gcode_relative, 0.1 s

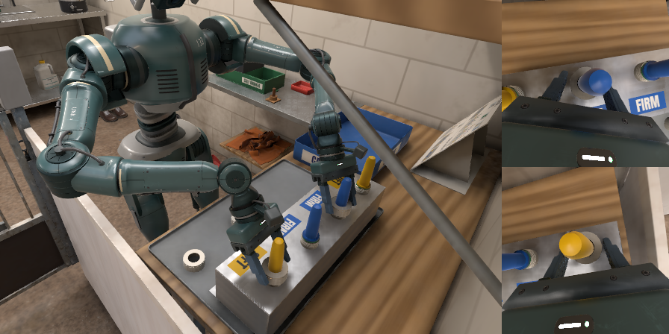R 625 -196 147, 54 2 -84, 2 -100 -1, 63. L 630 74 146, 50 -20 -84, -38 -93 -1, 64. Base. Camera 844 -551 690, -52 62 -58, 75 67 5

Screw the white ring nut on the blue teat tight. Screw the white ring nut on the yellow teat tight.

T1 G91 G1 X0.1 Y-0.5 Z-0.3 A-0.1 B0.1 C8.7 S63.3
T2 G91 G1 X-0.3 Y0.3 Z0.0 A-0.1 B-0.4 C9.0 S63.7
